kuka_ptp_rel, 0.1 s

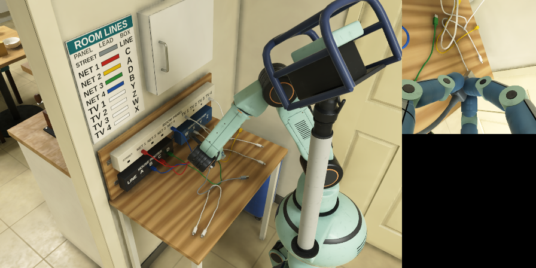R joints -40 20 122 120 -75 30, 383 64 271, 31 -79 -54, -73 -56 40, 5, tips 0 -14 146, 2 1 145, -13 8 146. Torso joints 301. Base. Camera -186 913 1200, 46 -61 -64, -80 -60 -1

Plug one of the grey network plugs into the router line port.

PTP_REL {A1 -2.09, A2 -0.66, A3 -0.14, A4 -1.58, A5 -0.28, A6 -1.54}
GRIP(0.0)
